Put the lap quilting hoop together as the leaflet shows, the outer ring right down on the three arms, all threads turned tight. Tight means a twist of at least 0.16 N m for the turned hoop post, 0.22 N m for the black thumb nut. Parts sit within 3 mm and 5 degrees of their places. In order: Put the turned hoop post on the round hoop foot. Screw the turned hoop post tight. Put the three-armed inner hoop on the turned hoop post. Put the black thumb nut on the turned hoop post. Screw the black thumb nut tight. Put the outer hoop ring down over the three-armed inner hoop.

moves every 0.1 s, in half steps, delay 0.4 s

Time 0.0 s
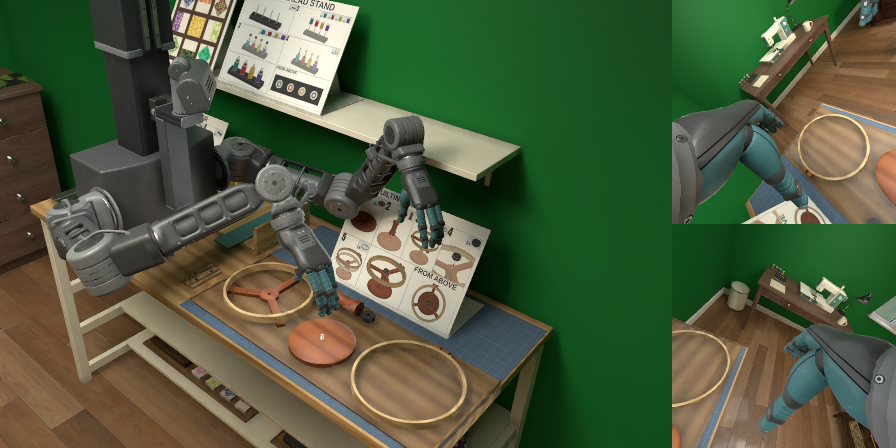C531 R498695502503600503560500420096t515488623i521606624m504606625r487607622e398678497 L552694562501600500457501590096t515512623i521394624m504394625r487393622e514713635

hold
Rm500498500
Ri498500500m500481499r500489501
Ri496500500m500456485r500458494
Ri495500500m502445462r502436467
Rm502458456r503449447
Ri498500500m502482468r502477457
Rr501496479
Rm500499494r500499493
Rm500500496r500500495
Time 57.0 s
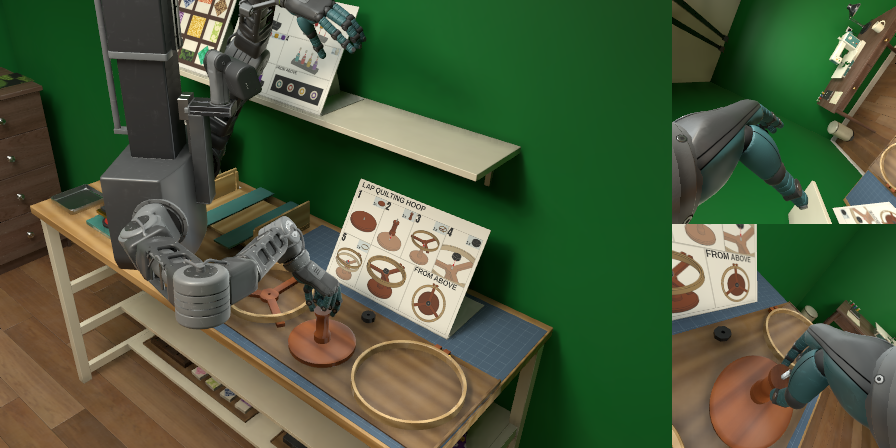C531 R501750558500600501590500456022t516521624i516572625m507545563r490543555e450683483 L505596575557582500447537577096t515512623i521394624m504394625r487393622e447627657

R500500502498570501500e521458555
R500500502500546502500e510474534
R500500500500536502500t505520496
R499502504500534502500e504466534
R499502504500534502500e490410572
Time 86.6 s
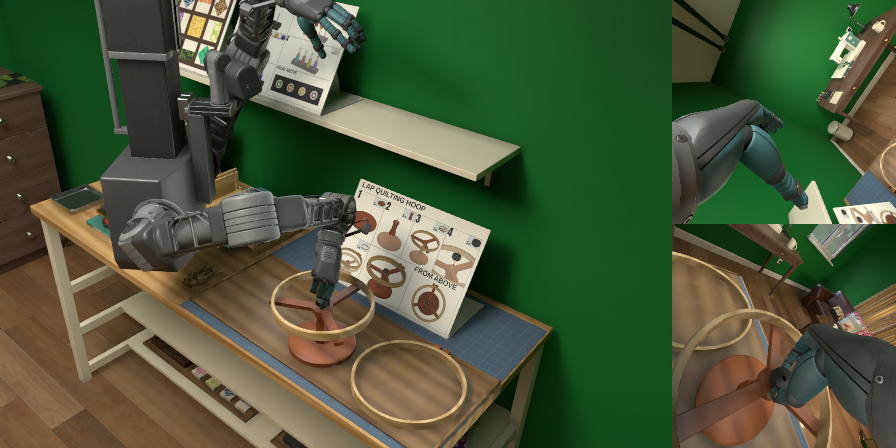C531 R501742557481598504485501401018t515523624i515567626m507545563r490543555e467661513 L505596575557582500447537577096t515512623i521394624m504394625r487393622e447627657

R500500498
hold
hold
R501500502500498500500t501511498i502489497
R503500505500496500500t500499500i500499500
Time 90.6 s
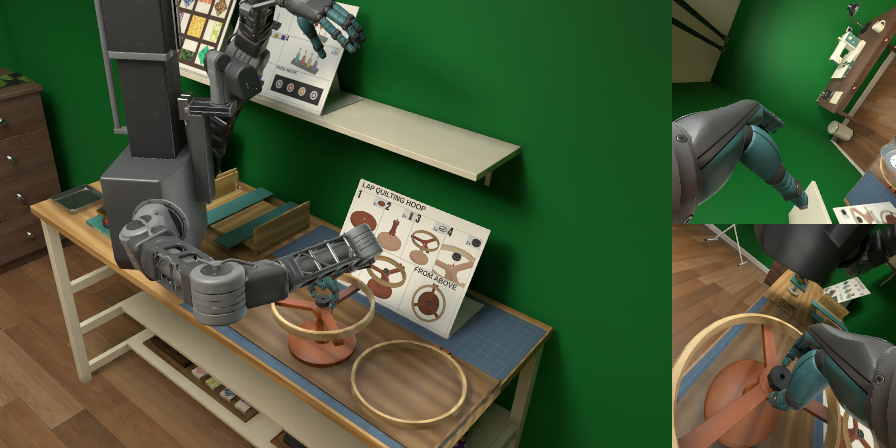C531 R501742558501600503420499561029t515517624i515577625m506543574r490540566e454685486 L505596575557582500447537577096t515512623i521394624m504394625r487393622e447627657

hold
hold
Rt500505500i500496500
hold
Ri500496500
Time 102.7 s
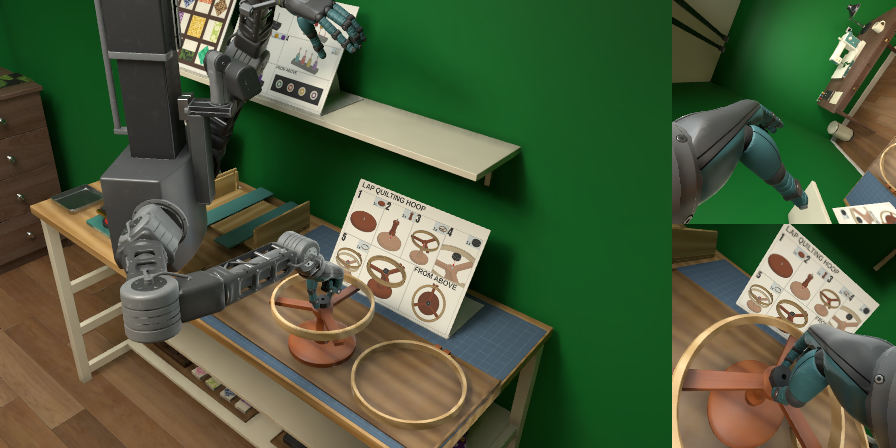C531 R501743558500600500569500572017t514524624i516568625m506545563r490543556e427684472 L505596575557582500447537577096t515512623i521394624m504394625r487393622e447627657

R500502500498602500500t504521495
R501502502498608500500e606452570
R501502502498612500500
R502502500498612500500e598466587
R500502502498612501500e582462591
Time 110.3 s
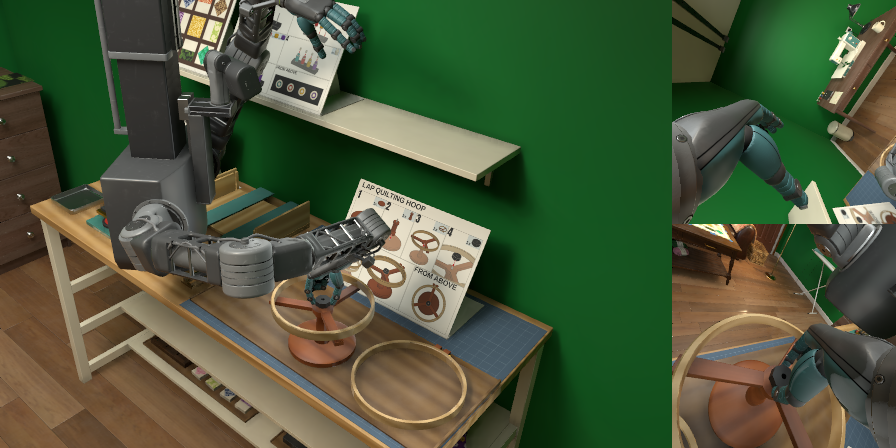C531 R501743558500600500401500514017t515525624i515569626m507544567r490540559e466679499 L505596575557582500447537577096t515512623i521394624m504394625r487393622e447627657

R502502500502606499500
R500504500500606498500m500501499r500501499e416508448
R500504500500604498500
R500502500500596498500e428498467
R500502500500588498500
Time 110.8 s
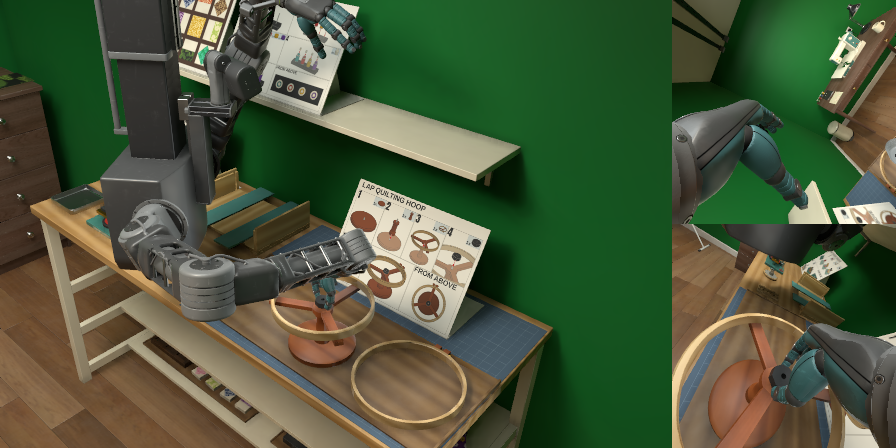C531 R501743558500600500456500590017t515525624i515569625m507545564r490542557e450681483 L505596575557582500447537577096t515512623i521394624m504394625r487393622e447627657

R500504500500582498500
R500504500500578500500
R500504500500576500500e482510491
R500504500500576500500e495520495
R500504500500576498500e510526501
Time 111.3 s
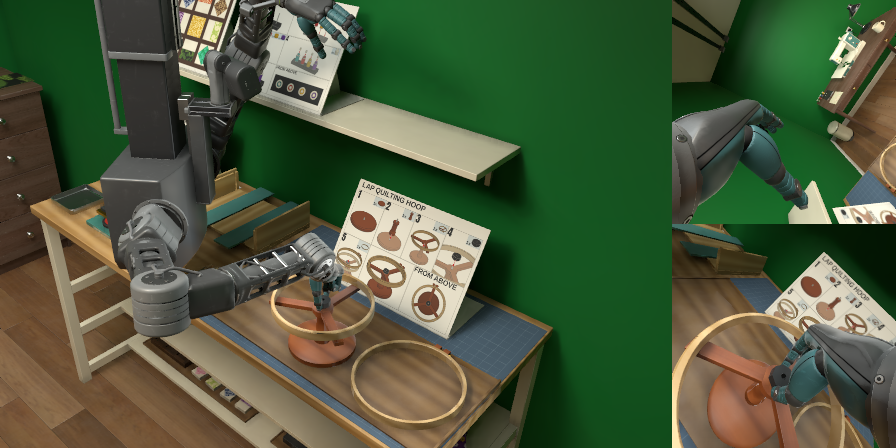C531 R501743558500600500540500592018t515524624i515569625m507545563r490543556e431682474 L505596575557582500447537577096t515512623i521394624m504394625r487393622e447627657

R500502500498578500500e528518505
R500502500498584500500
R500502502498590500500t504520495
R500502500498598500500
R500502500498604500500e599454564
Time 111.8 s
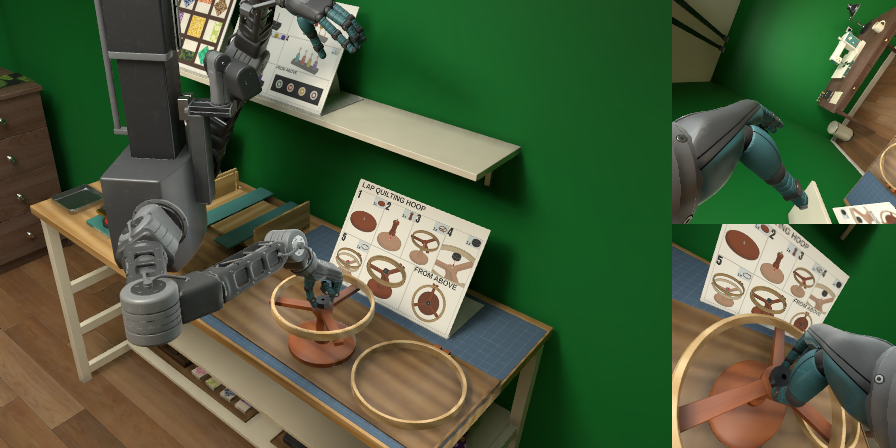C531 R501743558500600501589500545018t515524624i515568625m507545563r490543556e427685471 L505596575557582500447537577096t515512623i521394624m504394625r487393622e447627657

R500502502498608500500
R500502502498608500500e597466582
R500502502498608500500e584468585
R500502502498608501500e568454590
R501502502498608501500e549434593
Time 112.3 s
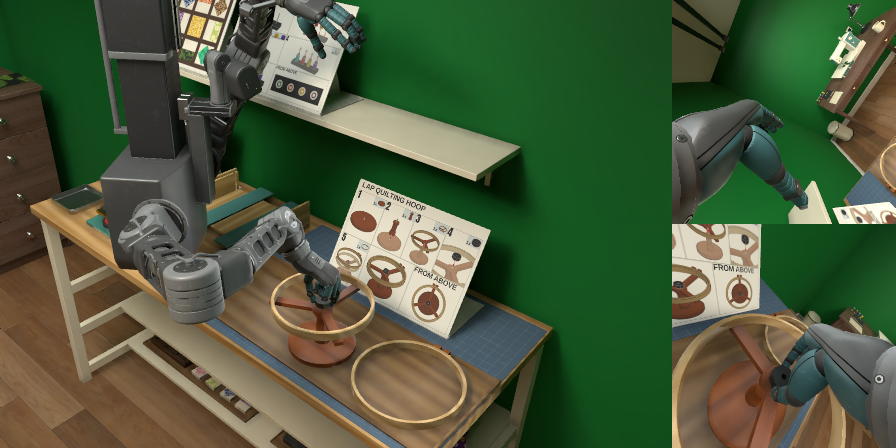C531 R501743558500600501592500462018t515524624i515568625m507545563r490543556e445679480 L505596575557582500447537577096t515512623i521394624m504394625r487393622e448627657

R501502502498606501500e533430589
R500500502498592500500e522454568
R499502504500574502500e511464552
R499504504500562502500e491420582
R500502502500554502500e478398604
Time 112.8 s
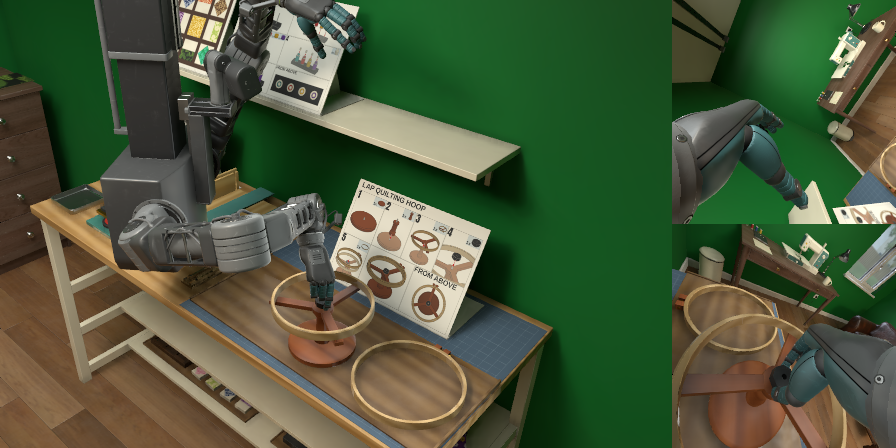C531 R501743558500600501520500402018t514524624i515569625m507545563r490543556e463668502 L505596575557582500447537577096t515512623i521394624m504394625r487393622e447627657

R501500502500532500500e481432574
hold
hold
hold
Rt503513497i502486497
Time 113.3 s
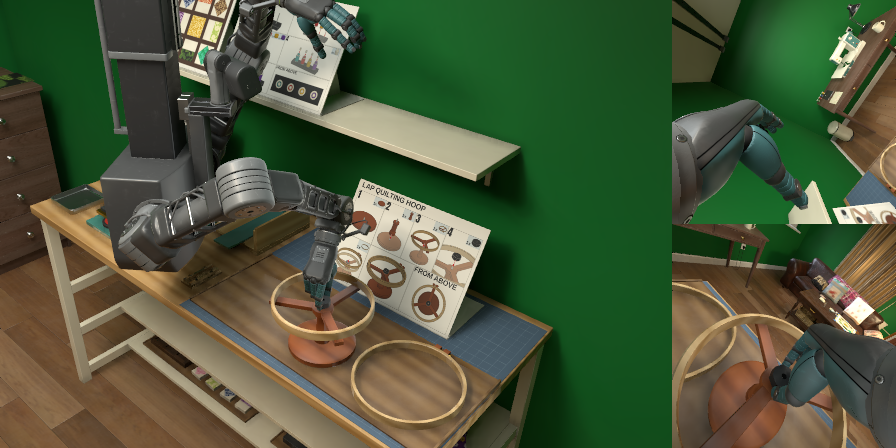C531 R501743558500600500461500408017t515525624i515569626m507545563r490543556e463650522 L505596575557582500447537577096t515512623i521394624m504394625r487393622e447627657

R501500502500496502500t500503499i500497499
R501500502500492502500t500498500i500501500
R500500502500488500500t500496500i500503500
R500500502500476500500t500493500i500506500m500500501r500500501
R500500500500460502500t500493500i500507499m500499505r500499505
R500500500500430502500i500504499m500498507
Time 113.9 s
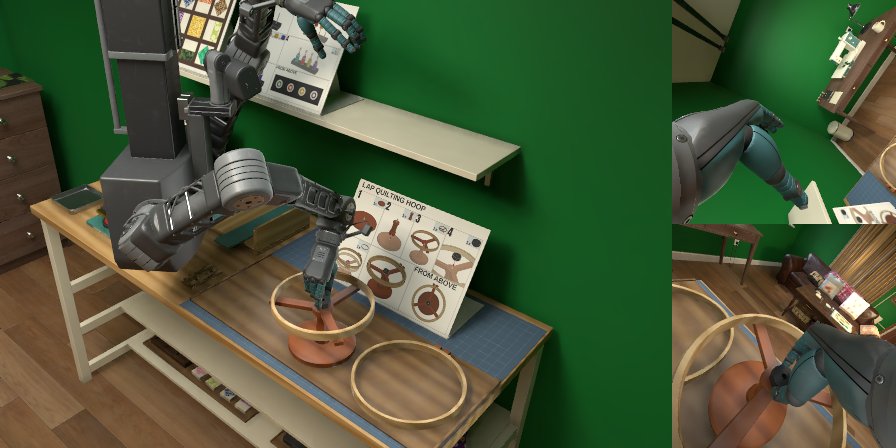C531 R501743558500600500460500408018t515525624i515570626m507545563r490543556e462647525 L505596575557582500447537577096t515512623i521394624m504394625r487393622e448627657

R498500500500404502500t500498500i500501500m500498508r500499505e476504447
R498500500500390502500m500500505r500499505e480542400
R498500500500388500500m500500504r500499505e476568376
R500500500500390498500e461570377
R500500500500390500500e444574380
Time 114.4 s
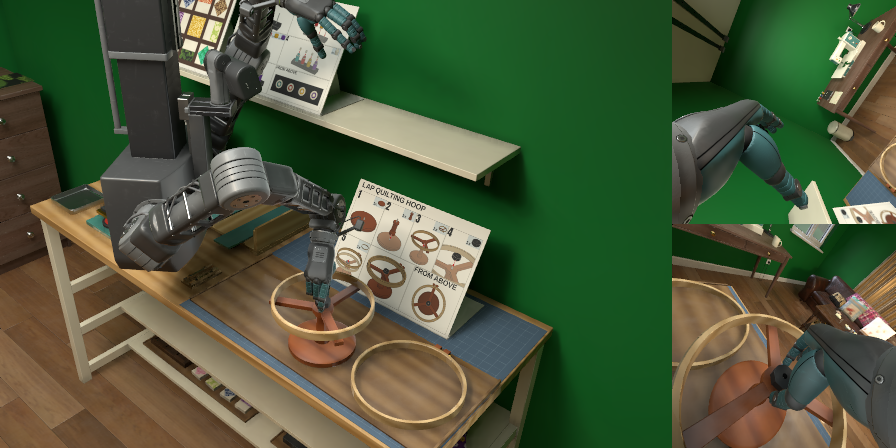C531 R501743558500600500492500400029t515517624i515578625m507544568r490542560e460645523 L505596575557582500447537577096t515512623i521394624m504394625r487393622e447627657

R500500500500388500500e427590380
R500500498500390500500
R499502498500396500500
R500502500500402500500
R500502500502410500500
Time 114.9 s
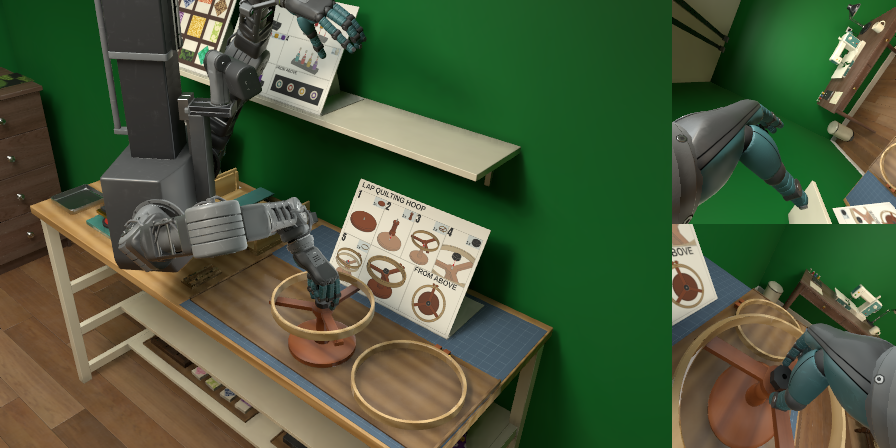C531 R501743558499600500580500440029t515516624i515577626m507543574r490541566e451660494 L505596575557582500447537577096t515512623i521394624m504394625r487393622e447627657

R502500499501420502500e453534474
R502502499501424502500
R502500499502426500500e484528490
R502500500502426500500e498540491
R500500500500424500500e513540497
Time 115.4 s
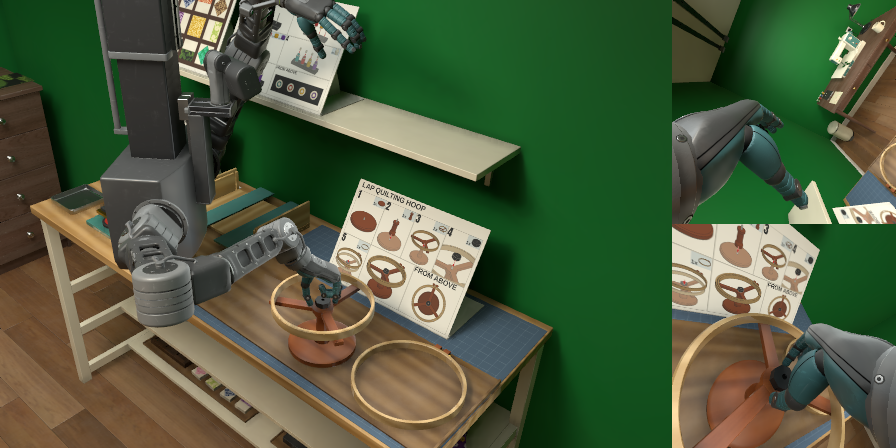C531 R501743558500600499596500527029t515516624i515577626m507543574r490541566e431679474 L505596575557582500447537577096t515512623i521394624m504394625r487393622e447627657

R500502500500420500500
R500500498500416500500
R502500500500412502500
R502500500500402502500
R500500500500394500500
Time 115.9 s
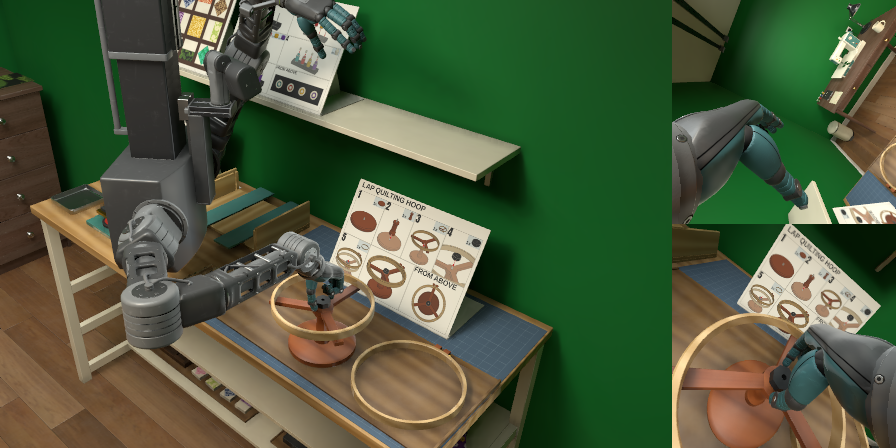C531 R501743558500600500558500582029t515516624i515577626m507543574r490541566e428687471 L505596575557582500447537577096t515512623i521394624m504394625r487393622e447627657

R500500500500388500500e585494548
R500500500500388502500
R502500500498388501500e585490565
R502500500498388500500
R500500500498386500500e568490567
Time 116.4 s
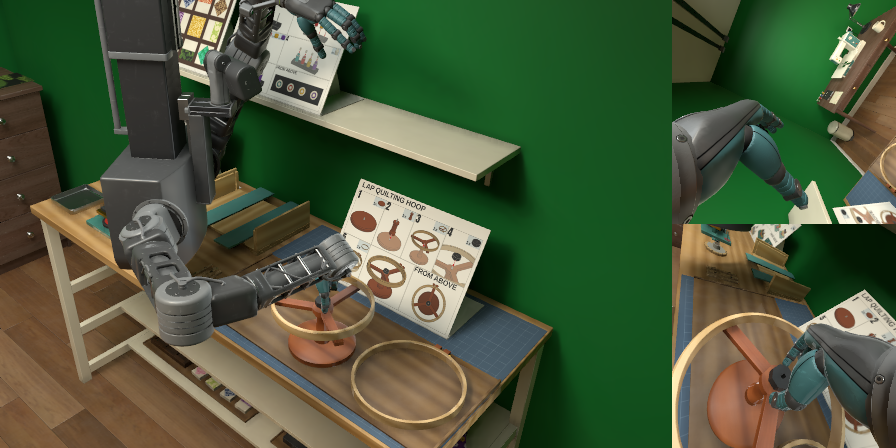C531 R501743558500600500478500597029t515516624i515577626m507543574r490541566e443688477 L505596575557582500447537577096t515512623i521394624m504394625r487393622e447627657

R500500498498386500500
R500500500496388499500e546474561
R500502500496396499500e531446557
R500500498496432499500e515448539
hold
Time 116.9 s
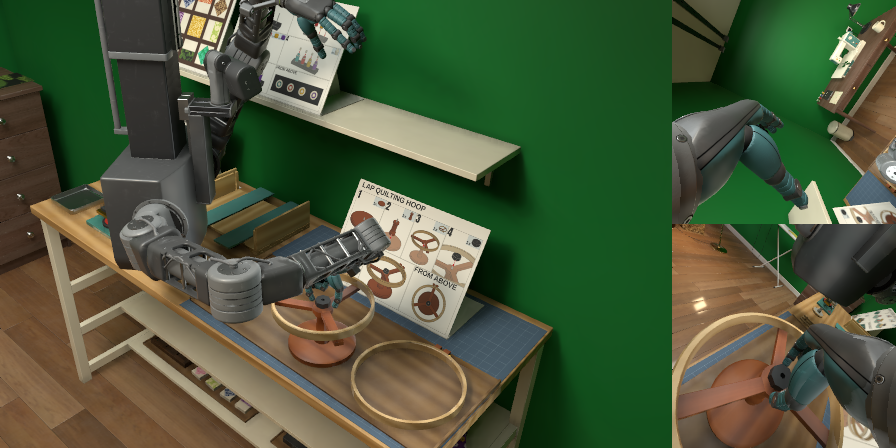C531 R501743558500600501405500532029t515516624i515577626m507543574r490541566e463687493 L505596575557582500447537577096t515512623i521394624m504394625r487393622e447627657

R500500498498496500500
hold
Rt500505500i500494500
hold
Ri500494500
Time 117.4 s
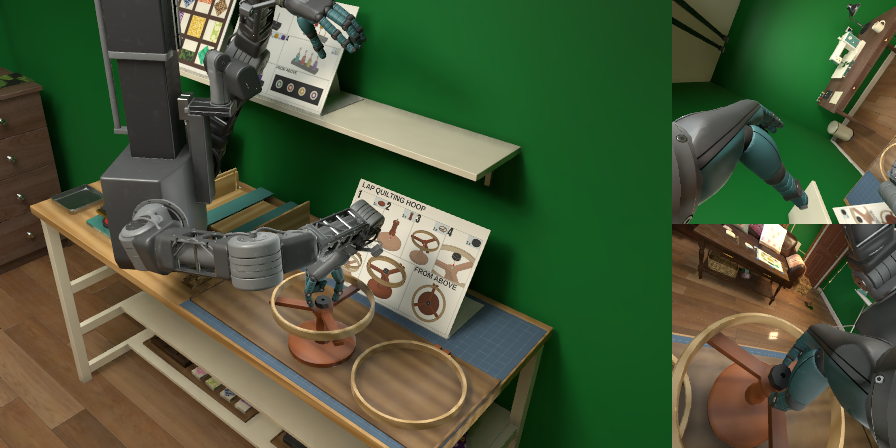C531 R501743558500600500407500463029t515516624i515577626m507543574r490541566e469679504 L505596575557582500447537577096t515512623i521394624m504394625r487393622e447627657

Rt500504500i500494500
Ri500499500
Rt500503500
Rt500504500
hold
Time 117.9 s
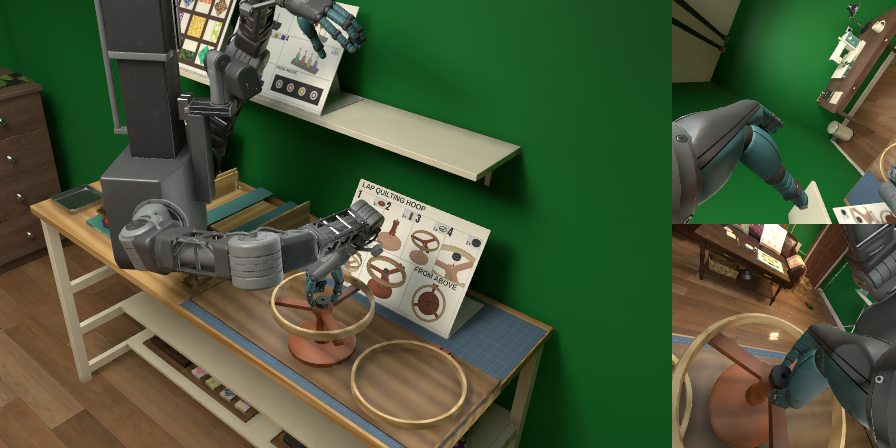C531 R501743558500600500407500463022t515521624i515572626m507543574r490541566e470679504 L505596575557582500447537577096t515512623i521394624m504394625r487393622e447627657

Rt501500500i500496499
Rt501507499i502489498m500500499r500500499
Rt501514496i502482495m500500497r500500497
Rt501520494i503479494
R502498499500502500500m500500497r500500497
R502498499500516500500m500500497r500500497
R500500500500534500500t502519495i503479494m500500497
R500500500500564498500m500500497r500500497e484506475
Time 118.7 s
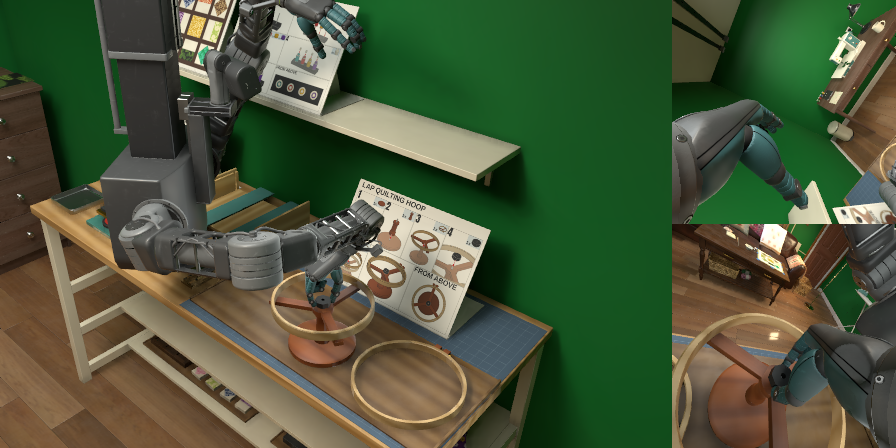C531 R501743558500600500407500463017t515525624i515570625m507543572r490541564e470679504 L505596575557582500447537577096t515512623i521394624m504394625r487393622e447627657

R500500500500590498500m500500497e469504459
R500502498502604499500m500500497r500501497
R500502500502608500500e449506442
R500502500502608500500t503519495m500500497r500501498
R500502500500608498500e429504437
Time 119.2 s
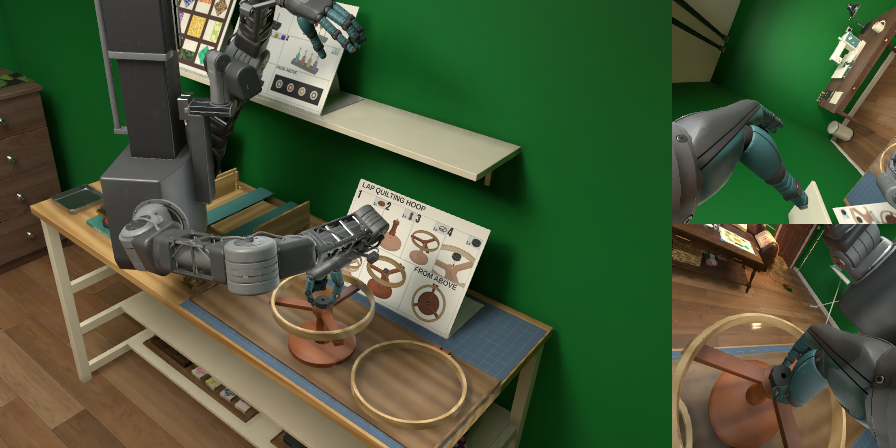C531 R501743558500600500400500496016t514525624i515570625m507544568r490541560e468680501 L505596575557582500447537577096t515512623i521394624m504394625r487393622e447627657

R500502500500606498500m500501498r500501499
R500502500500606498500e419504444
R500502500502606499500
R498502500502606499500
R498502500500598498500e428502467
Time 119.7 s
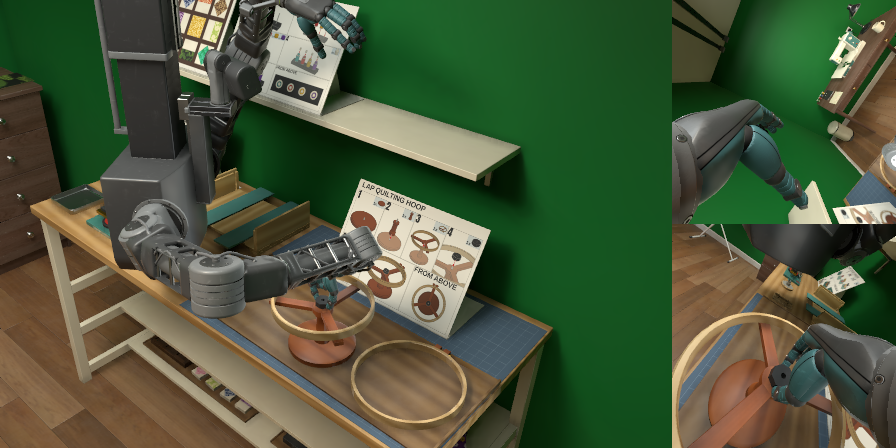C531 R501743558500600499440501580017t515525624i515569625m507544563r490542557e454681486 L505596575557582500447537577096t515512623i521394624m504394625r487393622e448627657

R500502502500588498500
R500502502500582500500
R500502502502578500500i502481495r500501499
R500502502500574500500e484512492
R500502502500574498500e497522495
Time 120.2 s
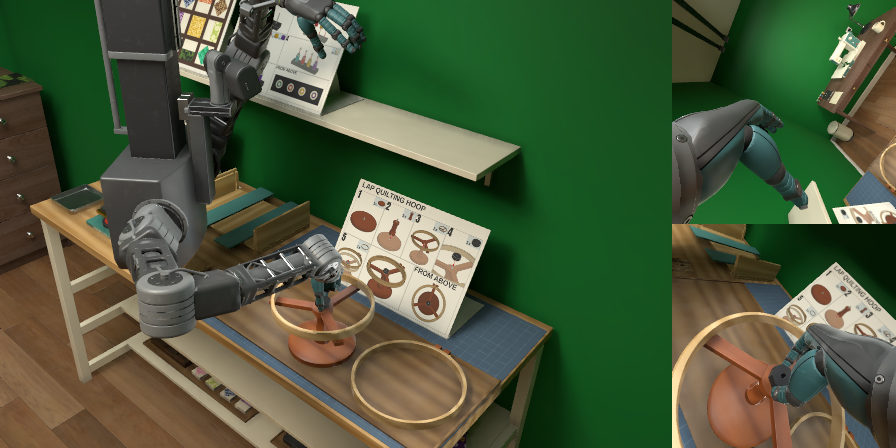C531 R501743558500600499528501596017t515525624i515569625m507544563r490543556e434683474 L505596575557582500447537577096t515512623i521394624m504394625r487393622e448627657

R500502502500578498500e511524499
R500502502500582500500e531514508
R500502502500588500500
R500502502500594500500
R500502502500598500500
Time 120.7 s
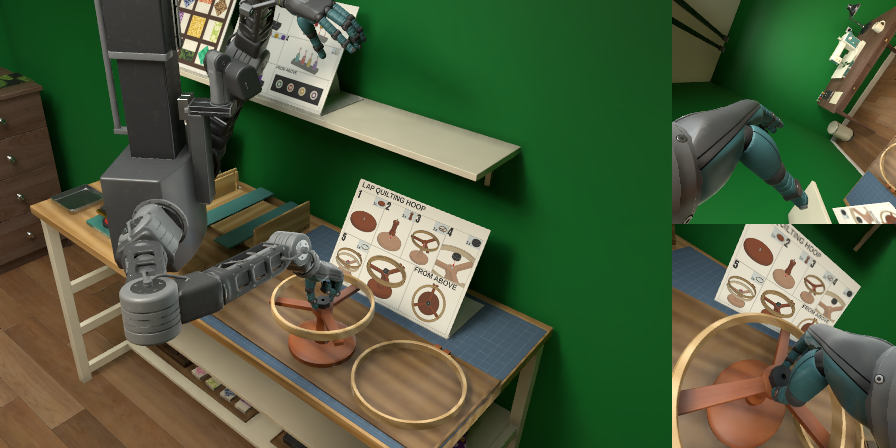C531 R501743558500600500583500556017t514524624i514569625m507544563r490544556e427684472 L505596575557582500447537577096t515512623i521394624m504394625r487393622e447627657

R500502502498604500500e601456565
R501502502498608500500t505520494
R501502502498608500500e597468582
R500502502500608502500e581466587
R501502502500608502500e563440594
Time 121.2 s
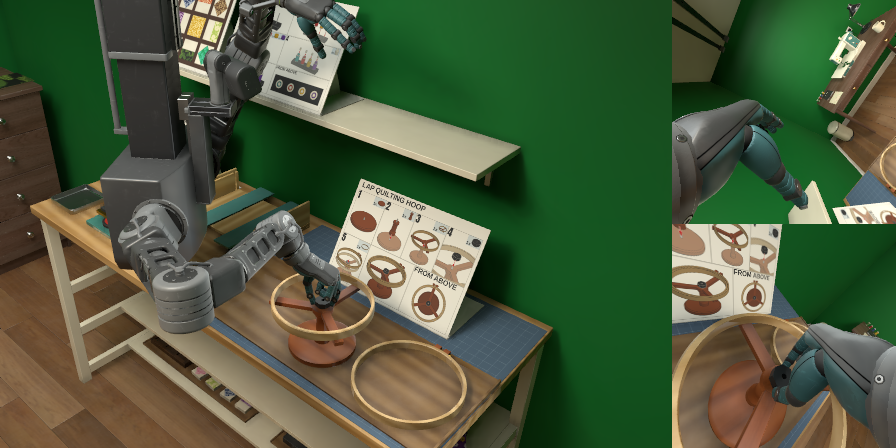C531 R501743558500600501597500477017t514525624i514569625m507544563r490544556e440682477 L505596575557582500447537577096t515512623i521394624m504394625r487393622e447627657

R501502502498608501500e546426596
R501500502498608501500e532436586
R501500502500592502500e521460563
R501500502500568502500e511470546
R499502504500550502500e492430570
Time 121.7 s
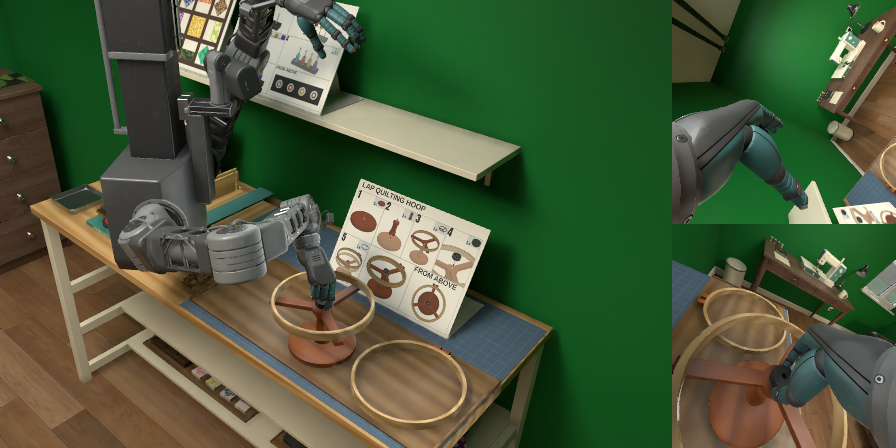C531 R501744558500600501536501407017t514525624i514569625m507544563r490544555e462671498 L505596575557582500447537577096t515512623i521394624m504394625r487393622e447627657

R500502502500546502500e477400599
R501500502500546500500e473410605
R501500502502532500500e482450570
R502500500
hold
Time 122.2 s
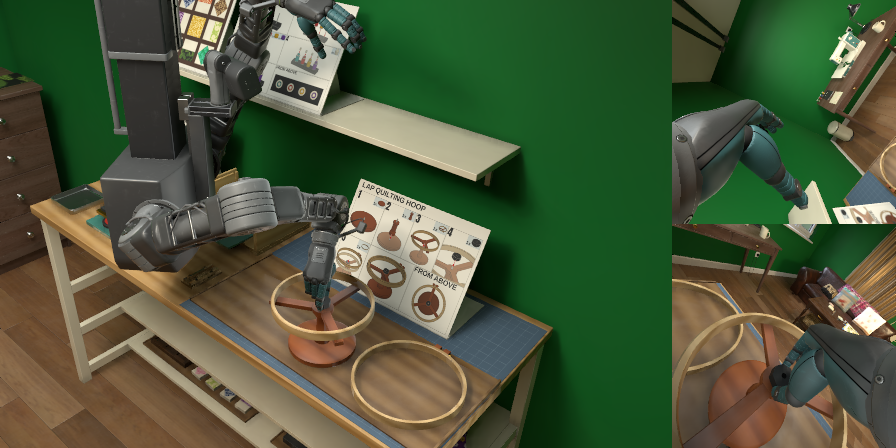C531 R501744558500600500470500405017t515525624i514569625m507544563r490544555e465656515 L505596575557582500447537577096t515512623i521394624m504394625r487393622e447627657

R501500502
Rt503517496i503483496
Rt501507499i501493499
R501498502500496502500t500499500i500501500
R501498502500492502500t500497500i500503500
R501500502500490500500t500496500i500504500
R500500502500480500500t501493500i501507500m500499504r500498504
R500500502500466502500i501505499m500498507r500497506
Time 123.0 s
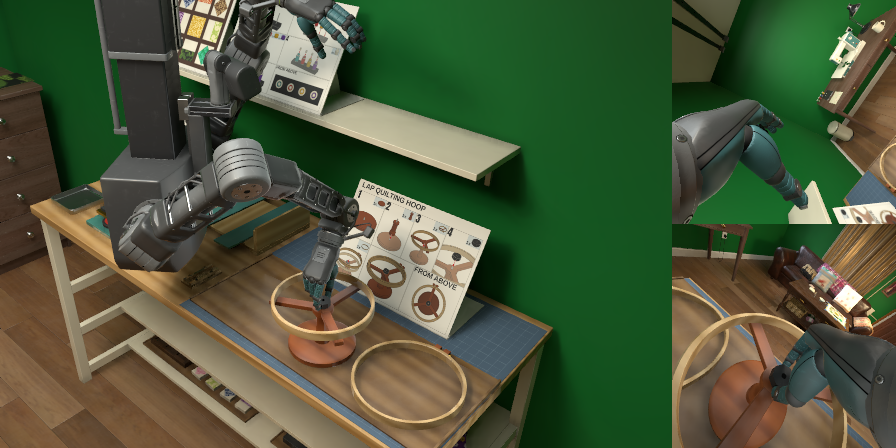C531 R501744558500600500453500412017t515525624i514570626m507544563r490544555e461644529 L505596575557582500447537577096t515512623i521394624m504394625r487393622e447627657

R498500501500436502500t501497500m500498507r500498507
R498500500500408502500t500499500i500500499m499500506r500499506e478494457
R498500500500392502500i500499500m499501505e484526409
R500500500500388500500r500500503e488564369
R500500500500390500500i500500501e480584359
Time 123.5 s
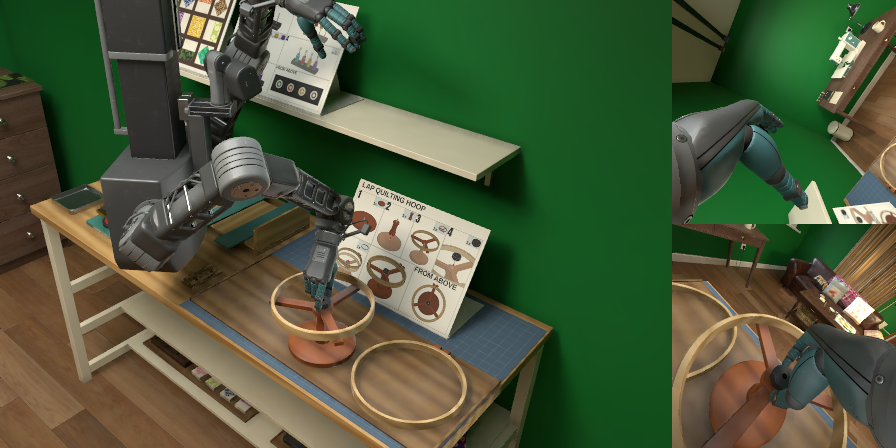C531 R501744558500600500468500405027t515518624i515577626m507543566r490542559e460643529 L505596575557582500447537577096t515512623i521394624m504394625r487393622e447627657

R500500500500390500500r500500501e460588364
R500502500502390500500e440592371
R499502498500390500500
R499500498500394500500
R500500498500398500500
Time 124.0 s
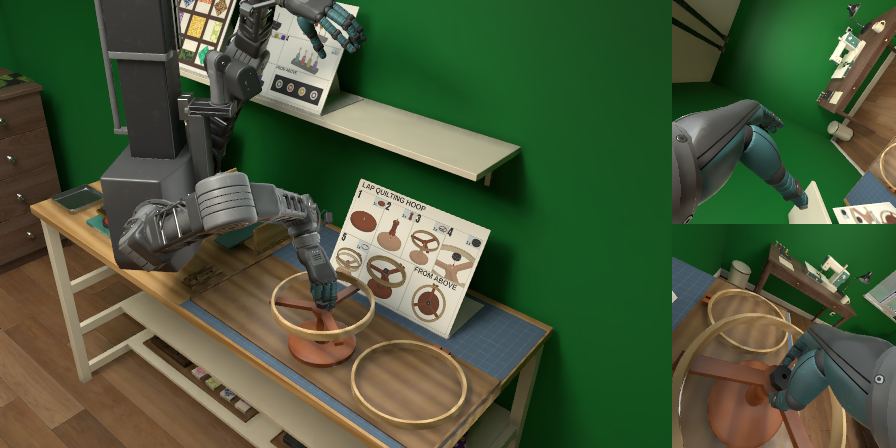C531 R501743558499600500557500418029t515517624i515577625m506543574r490541566e456653505 L505596575557582500447537577096t515512623i521394624m504394625r487393622e447627657

R502502499502406500500
R500502498502414500500
R500502500502418500500e456532477
R502502500501422502500e479530486
R502500500502424500500e492538490
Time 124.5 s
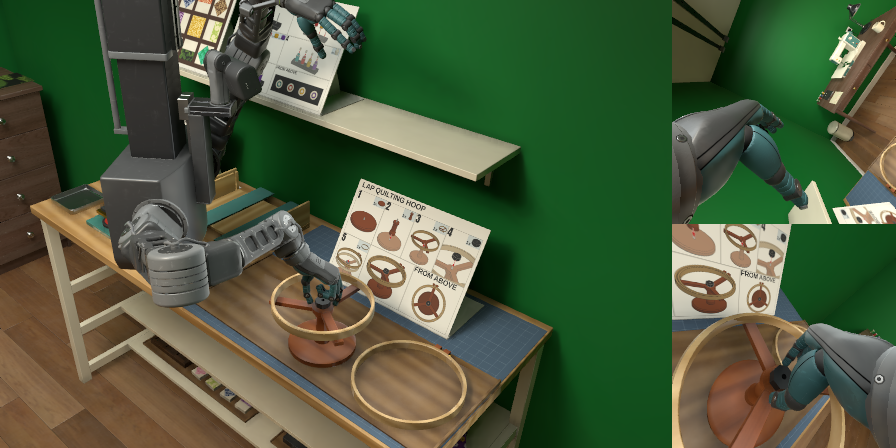C531 R501743558500600499600500501029t515517624i515577626m506543574r490541566e437673478 L505596575557582500447537577096t515512623i521394624m504394625r487393622e448627657

R502500500500424500500e506540493
R500500498500420500500e520532501
R500500498500416502500
R502500500500412500500
R502500500500402500500
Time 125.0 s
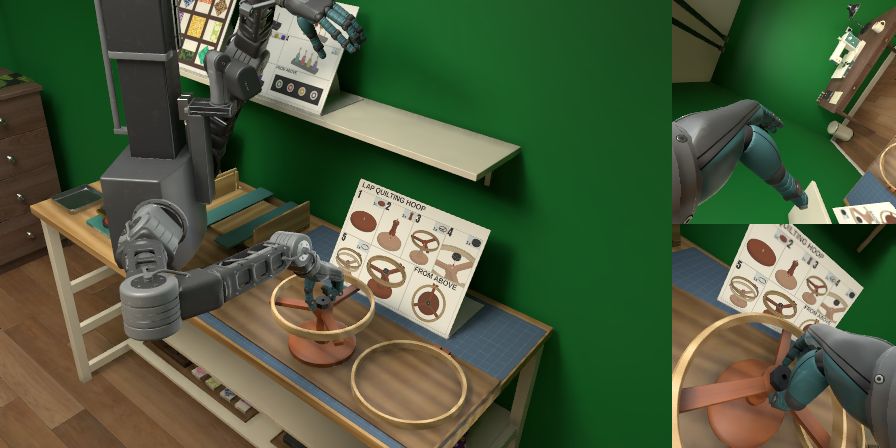C531 R501744558500600500573500568029t515517624i515577626m506543574r490541566e427684472 L505596575557582500447537577096t515512623i521394624m504394625r487393622e447627657

R500500500500392502500
R500500500500388502500e589494549
R501500502500388500500
R500500500500388500500e585490563
R500500500498386501500
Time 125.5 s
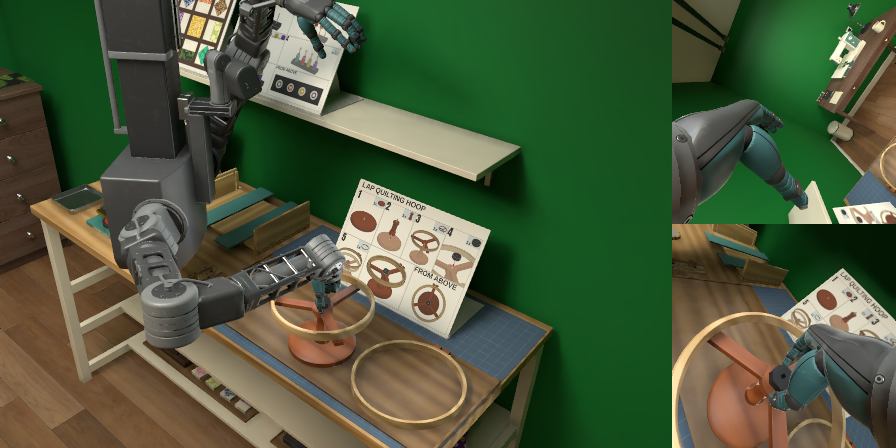C531 R501744558500600500504500600029t515517624i515577626m506543574r490541566e437688475 L505596575557582500447537577096t515512623i521394624m504394625r487393622e448627657

R500500498498386501500e570488567
R500502500498388500500
R500500498496388499500e549486560
R500500498496398499500e536466554
R502498499496436499500
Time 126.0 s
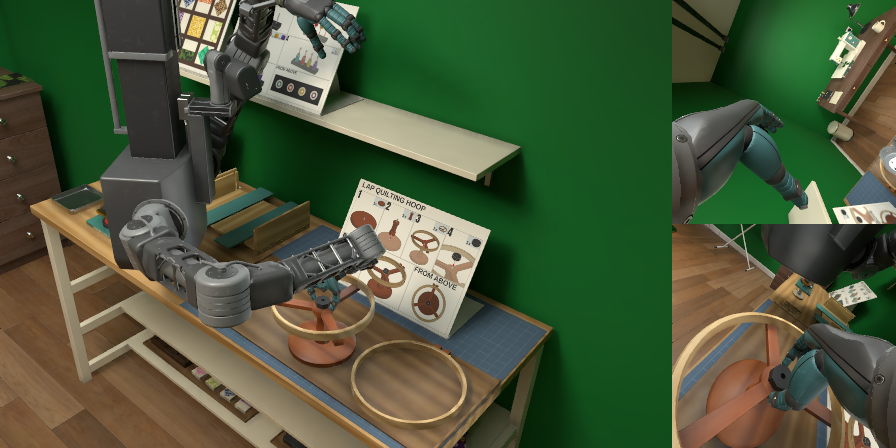C531 R501743558500600501417500556029t515517624i515577626m506543574r490541566e458687489 L505596575557582500447537577096t515512623i521394624m504394625r487393622e447627657

hold
hold
hold
Rt500505501i500495500
hold
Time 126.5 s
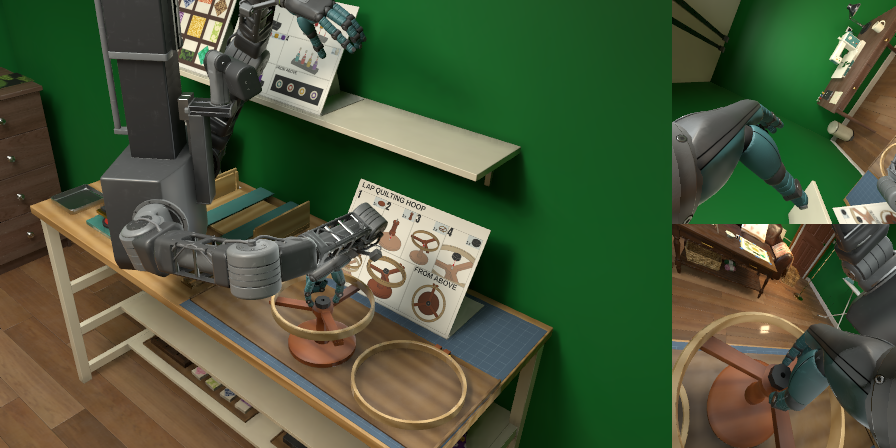C531 R501743558500600501404500472029t515517624i515577626m506543574r490541566e469682502 L505596575557582500447537577096t515512623i521394624m504394625r487393622e447627657

Rt500505500i500494500
Rt500505500i500494500
Rt500506500i500494500
Ri500499500
Rt500502499i500496499
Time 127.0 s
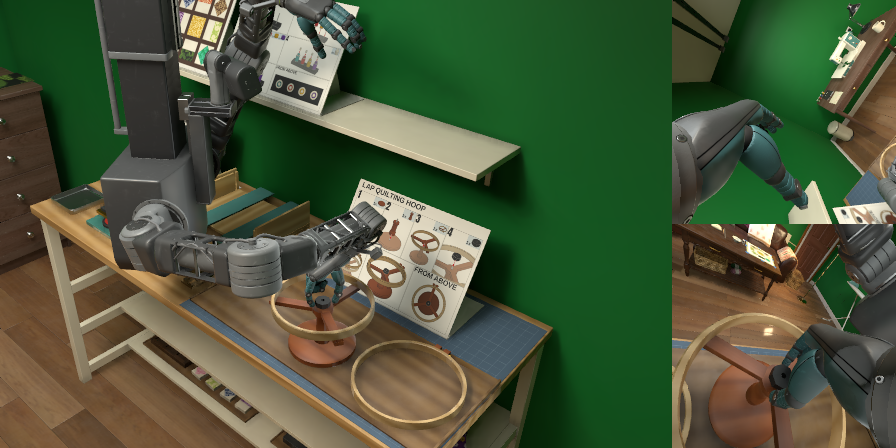C531 R501743558500600500404500471024t515520625i515574626m506543574r490541566e469682502 L505596575557582500447537577096t515512623i521394624m504394625r487393622e447627657

Rt501517495i502480495m500500499r500500498
Rt503531488i505466487m501500497r500500497
Rt505539483i507459481
R500500500500504500500m500500497r500500497
R500500502500516500500m500500497r500500497
R500500500500536500500t504538483m500500497e491500487
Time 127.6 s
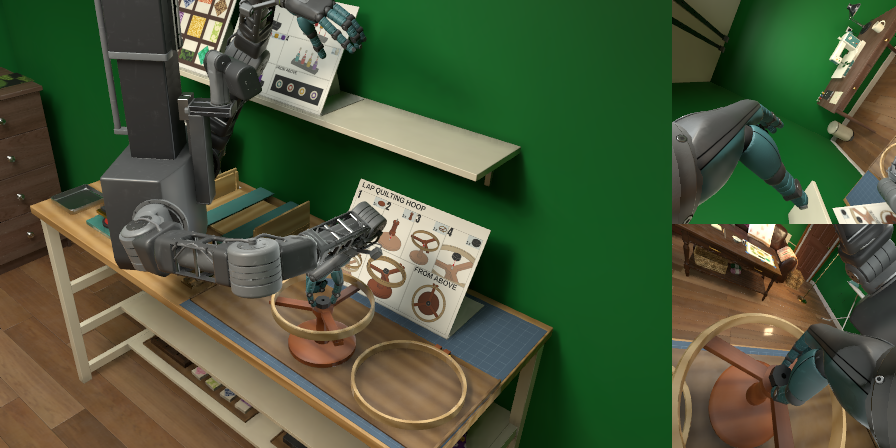C531 R501743558500600500404500471017t515525624i515571626m506543574r490541566e469682502 L505596575557582500447537577096t515512623i521394624m504394625r487393622e447627657

R500502500500564500500m500500497r500500497
R500504500500588498500e469506459
R498504500502598499500m500500497r500501497
R498504500502600499500e448506444
R500506502502600500500
